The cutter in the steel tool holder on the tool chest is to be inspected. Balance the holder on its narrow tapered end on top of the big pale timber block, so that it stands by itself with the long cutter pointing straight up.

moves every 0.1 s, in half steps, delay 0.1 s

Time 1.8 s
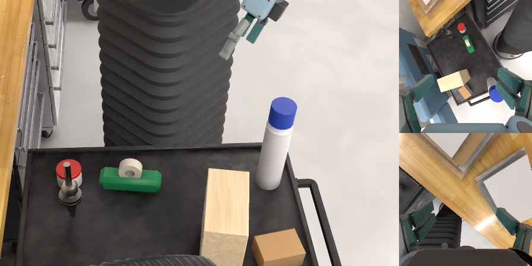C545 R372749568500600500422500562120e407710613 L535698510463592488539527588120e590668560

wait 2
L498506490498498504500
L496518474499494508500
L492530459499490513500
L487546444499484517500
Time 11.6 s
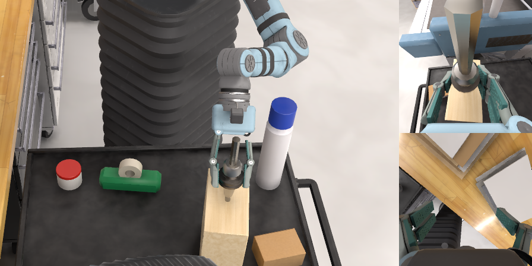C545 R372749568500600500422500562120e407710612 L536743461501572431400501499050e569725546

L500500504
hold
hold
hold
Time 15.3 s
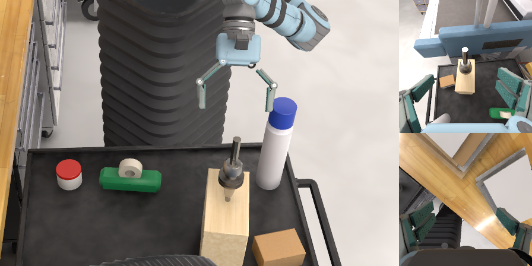C545 R372749568500600500422500562120e407710612 L536713480501572430400501499120e577708544

hold
hold
hold
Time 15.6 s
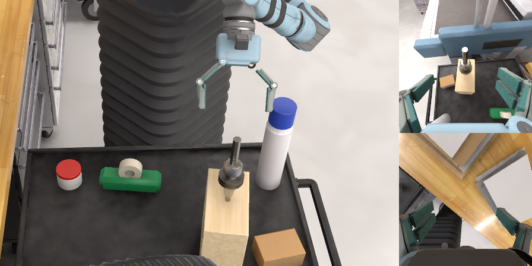C545 R372749568500600500422500562120e407710612 L536713480501572430400501499120e577708544

hold
hold
hold
hold
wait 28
done
